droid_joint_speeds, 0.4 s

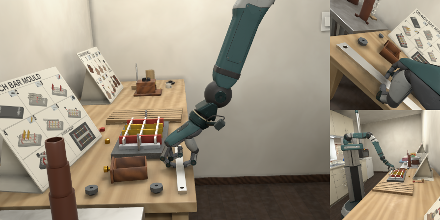R joints -60 85 74 -16 3, 349 545 -3, -2 2 -100, 53 85 0, 9, tips 18 30 106, 18 63 108, 6 45 63. Torso joints 869. Base. Camera -401 1032 412, 83 -49 -26, -52 -85 -5

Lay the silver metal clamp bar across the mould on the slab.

[0.00, -0.13, 0.15, -0.01, 0.00, 1.00, 0.000, 0.000, 0.000, 0.000, 0.000, 0.000, 0.000, 0.000, 0.000, 0.000, 0.000, 0.000, 0.000]
